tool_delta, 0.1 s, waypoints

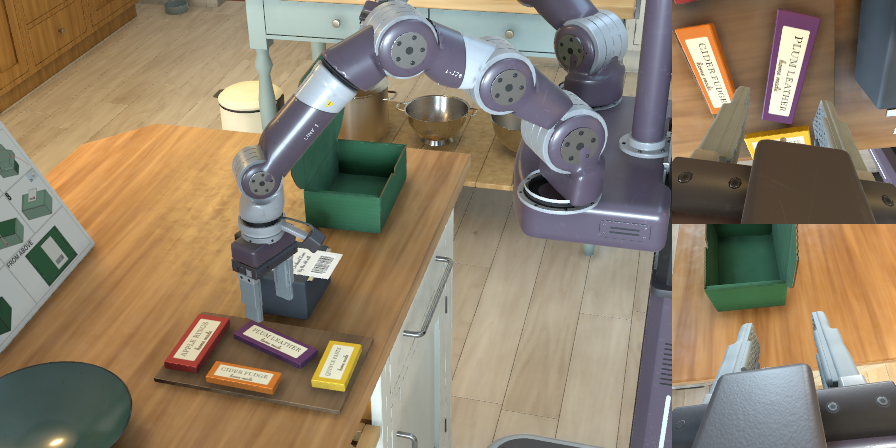R 30 784 1991, -36 56 -75, -93 -20 30, 50. L -148 886 1262, -1 100 0, 61 1 79, 60. Base. Camera 983, -3 51 86, 100 5 0

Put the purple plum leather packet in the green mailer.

R499500500499500501500 L501501527500500500500 B500500500
